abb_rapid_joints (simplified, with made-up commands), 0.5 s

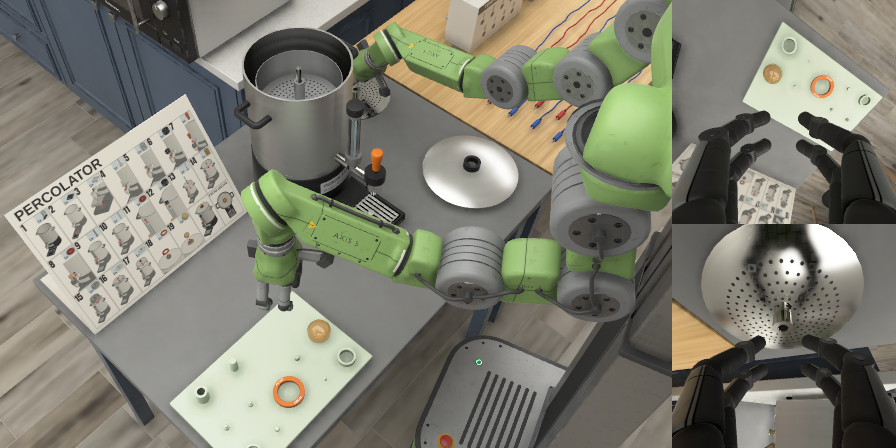R joints 16 26 16 39 154 54 95, 697 -411 56, 51 -30 -81, 50 87 -1, 39, tips 19 -28 146, 18 28 147, -18 28 147, -18 -28 146. L joints 14 -15 79 46 55 -141 -34, 494 299 211, 0 0 -100, -26 97 0, 30, tips 18 23 146, 18 -23 147, -18 -23 147, -18 23 146. Torso joints 813. Base. Camera 137 813 1256, 26 -53 -81, -89 -45 1
T_ROB_R: MoveAbsJ [15.9,25.6,16.2,38.9,154.1,53.9,95.1], v10, fine, tool0;
T_ROB_R: g_MoveTo 39.5;
T_ROB_R: Set_thumb [18.6,-27.5,146.2];
T_ROB_R: Set_index [18.4,28.0,146.7];
T_ROB_R: Set_middle [-18.4,28.1,146.7];
T_ROB_R: Set_ring [-18.4,-27.9,146.3];
T_ROB_L: MoveAbsJ [13.9,-15.3,78.8,46.3,54.6,-140.9,-34.1], v10, fine, tool0;
T_ROB_L: g_MoveTo 30.1;
T_ROB_L: Set_thumb [18.4,22.9,146.5];
T_ROB_L: Set_index [18.4,-23.2,146.7];
T_ROB_L: Set_middle [-18.4,-22.8,146.7];
T_ROB_L: Set_ring [-18.4,22.8,146.3];
Set_torso [813.1];
Set_base [0.0,0.0,0.0];

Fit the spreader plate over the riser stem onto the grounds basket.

T_ROB_R: MoveAbsJ [16.0,30.7,11.4,30.9,155.4,44.6,100.0], v80, fine, tool0;
T_ROB_R: g_MoveTo 39.6;
T_ROB_R: Set_thumb [18.6,-27.6,146.2];
T_ROB_R: Set_index [18.4,27.8,146.7];
T_ROB_R: Set_middle [-18.4,28.1,146.6];
T_ROB_R: Set_ring [-18.4,-27.6,146.2];
T_ROB_L: MoveAbsJ [13.9,-15.2,77.6,46.8,53.8,-139.9,-34.9], v10, fine, tool0;
T_ROB_L: g_MoveTo 30.0;
T_ROB_L: Set_thumb [18.4,23.1,146.2];
T_ROB_L: Set_index [18.4,-23.1,146.7];
T_ROB_L: Set_middle [-18.4,-22.9,146.7];
T_ROB_L: Set_ring [-18.4,22.5,146.3];
Set_torso [818.9];
Set_base [0.1,0.0,0.0];
